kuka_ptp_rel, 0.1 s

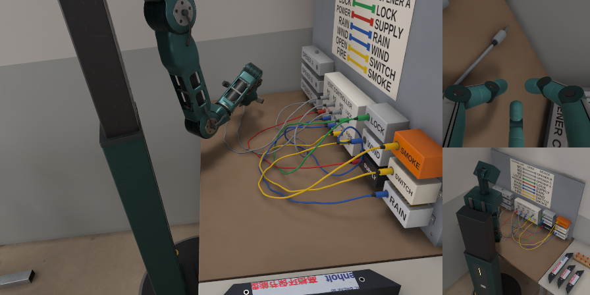R joints -27 2 113 38 -99 23, 412 299 66, 54 64 -55, 81 -22 54, 27, tips 0 -22 152, 19 11 153, -18 11 153. Torso joints 677. Base. Camera -55 -872 605, 21 83 -52, 94 -31 -11

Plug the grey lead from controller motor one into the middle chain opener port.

PTP_REL {A1 0.36, A2 -0.21, A3 0.13, A4 1.96, A5 -1.99, A6 -2.14}
